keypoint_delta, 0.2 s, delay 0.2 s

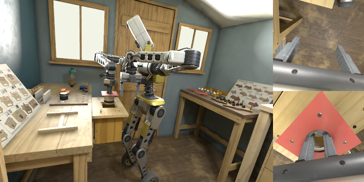R -176 289 953, 0 100 0, 22 0 98, 20. L -22 208 731, 0 100 0, 95 0 32, 80. Base. Camera 1251, 2 25 97, 100 -10 0

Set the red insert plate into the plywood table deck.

R502502500500499487502499511 L503497497499500497499500498 B500500500
